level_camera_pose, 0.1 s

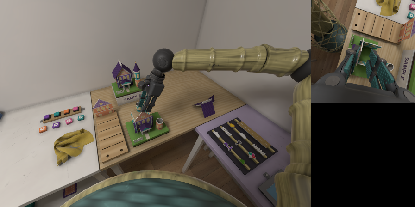R -52 413 397, -36 92 -18, -43 0 90, 28. Base. Head 5 45. Camera 620, 0 70 71, 100 0 0
R487603349464592482457500590028 B500500500 E500500

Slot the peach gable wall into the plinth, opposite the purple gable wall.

R480597355464592482457501590036
